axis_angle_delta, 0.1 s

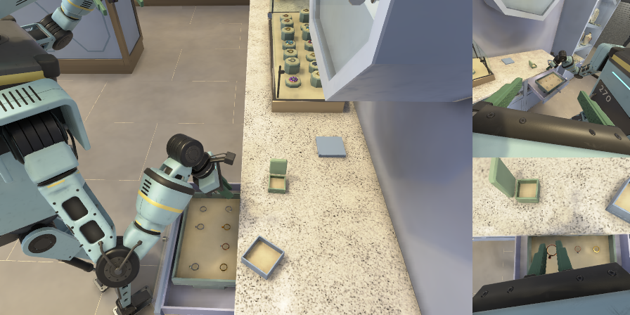R 368 -461 939, 39 -26 -88, -55 -83 0, 19. L 448 110 1278, -13 -93 -33, -99 12 4, 110. Camera 11 -922 1688, 45 52 -72, 74 -67 -3

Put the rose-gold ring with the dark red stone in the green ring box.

right position: 4.6 -1.4 1.8; rotation: 0.00 0.00 -1.00 5.5; gripper: 1.4
left position: 0.0 0.0 0.0
